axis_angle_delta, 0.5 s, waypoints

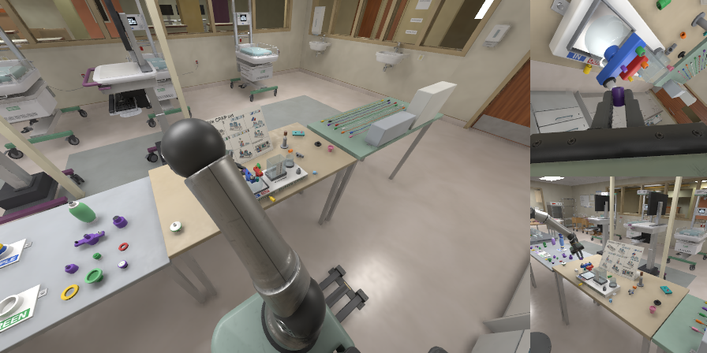R 548 -111 183, -11 -75 -66, 71 -52 47, 15. Base. Camera 3 107 706, 61 -38 -69, -52 -85 0

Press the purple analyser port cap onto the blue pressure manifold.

position: 1.6 -2.3 -0.2; rotation: -0.42 0.85 0.31 33.7; gripper: 0.0
base: 0.0 0.0 0.0
